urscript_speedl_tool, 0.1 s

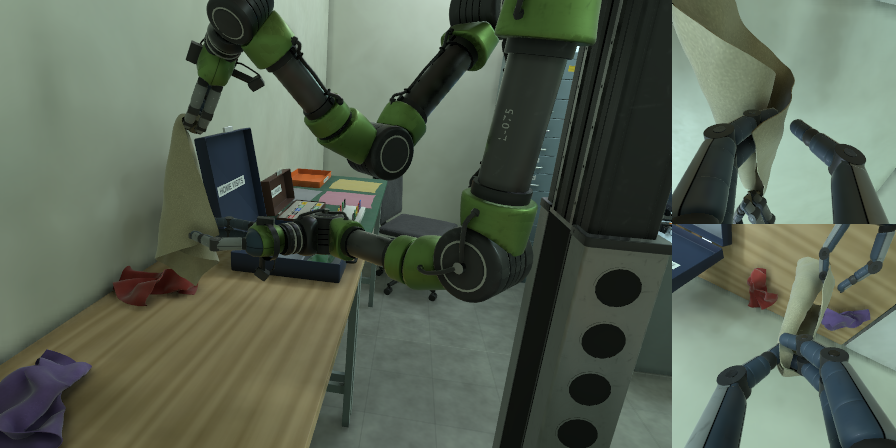R -252 73 776, -43 88 20, 23 32 -92, 0, tips 0 -2 145, 12 4 147, -12 4 147. L -234 266 725, -100 -5 3, -3 0 -100, 13, tips 0 15 146, 12 -14 147, -12 -14 146. Base. Camera 1356, 1 31 95, 100 -5 0

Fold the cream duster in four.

speedl(in_tool([0.000, 0.003, -0.001, 0.00, 0.00, 0.00]), a=5) # right
rq_move(255) # right
set_thumb([0.000, 0.000, 0.000]) # right
set_index([0.000, 0.000, 0.000]) # right
set_middle([0.000, 0.000, 0.000]) # right
speedl(in_tool([-0.003, 0.002, -0.004, 0.04, 0.04, -0.02]), a=5) # left
rq_move(229) # left
set_thumb([0.000, 0.000, 0.000]) # left
set_index([0.000, 0.000, 0.000]) # left
set_middle([0.000, 0.000, 0.000]) # left
set_base([0.000, 0.000, 0.00])
